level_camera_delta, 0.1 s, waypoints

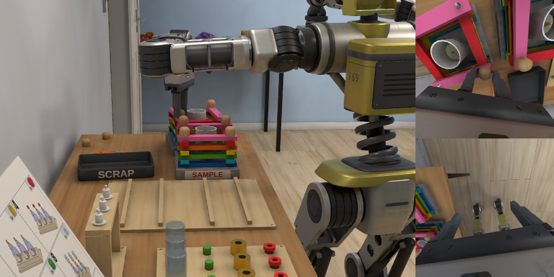R 335 266 1763, 0 100 0, 97 0 25, 110. L -78 387 1612, 1 100 0, -35 0 -94, 36. Base. Camera 509, 0 28 96, 100 -1 0

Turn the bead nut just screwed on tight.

L500499500500423500500 B500500500
